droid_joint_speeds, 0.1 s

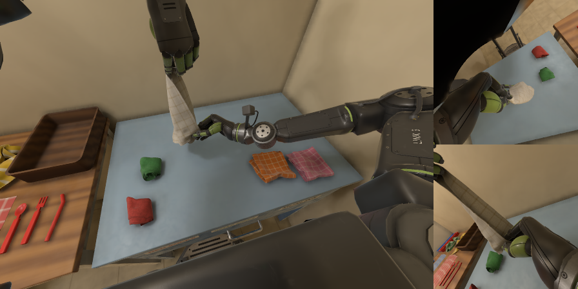R joints 91 57 -118 126 147 20 14, 439 -38 1000, 0 95 -30, 100 -1 -2, 0, tips 12 45 123, 21 49 125, 2 50 126, -13 47 121, -28 49 110. L joints 122 1 -92 56 127 -110 -109, 467 -11 1204, 45 8 -89, 88 14 46, 0, tips 11 -47 123, 22 -48 125, 2 -52 128, -13 -47 122, -27 -49 109. Torso joints 409. Base. Head -15 52. Camera 96 -22 1371, 59 -16 -79, -26 -97 0

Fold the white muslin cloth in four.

[-1.05, 0.23, 1.32, -0.30, -0.95, -1.01, 0.64, 1.00, 0.000, 0.000, 0.000, 0.000, 0.000, 0.000, 0.000, 0.000, 0.000, 0.000, 0.000, 0.000, 0.000, 0.000, 0.000, 0.00, 0.04, -0.05, 0.02, 0.02, 0.07, 0.51, 1.00, 0.000, 0.000, 0.000, 0.000, 0.000, 0.000, 0.000, 0.000, 0.000, 0.000, 0.000, 0.000, 0.000, 0.000, 0.000, 0.000, 0.000, 0.000, 0.00, 0.00, 0.00]
